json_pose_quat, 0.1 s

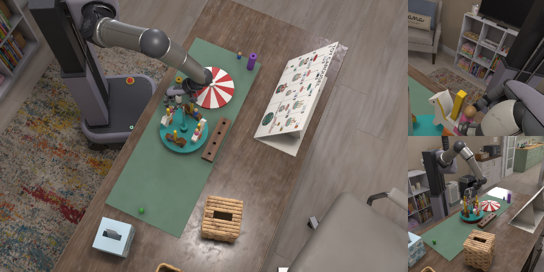R 301 -357 156, -21 -45 -87, -90 43 0, 7, tips 13 24 105, 13 50 105, 5 38 53, -8 36 47. Base. Camera 318 -1050 1671, 6 35 -93, 100 -9 4
{"arm": {"position": [0.301, -0.357, 0.156], "rotation": [0.218, 0.517, -0.816, 0.139], "gripper": 0.007, "thumb": [0.013, 0.024, 0.105], "index": [0.013, 0.050, 0.105], "middle": [0.005, 0.038, 0.053], "ring": [-0.008, 0.036, 0.047]}, "base": [0.000, 0.000, 0.000]}

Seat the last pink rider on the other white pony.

{"arm": {"position": [0.301, -0.356, 0.157], "rotation": [0.217, 0.517, -0.816, 0.139], "gripper": 0.005, "ring": [-0.008, 0.035, 0.047]}}
